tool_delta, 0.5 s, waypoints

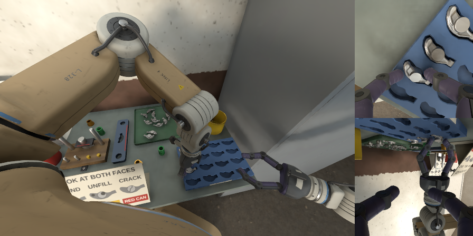R 214 397 170, -86 18 49, -50 0 -87, 39, tips 0 -28 146, 0 27 146. L 41 494 193, 0 100 -1, 62 1 79, 28, tips 0 22 146, 0 -22 146. Base. Head 25 47. Camera 1346, 0 73 68, 100 0 0

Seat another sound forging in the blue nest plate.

R500500500500500500501t500499500i500500500 L501505489500500500496t500499500i500502500 B500500500 E499500
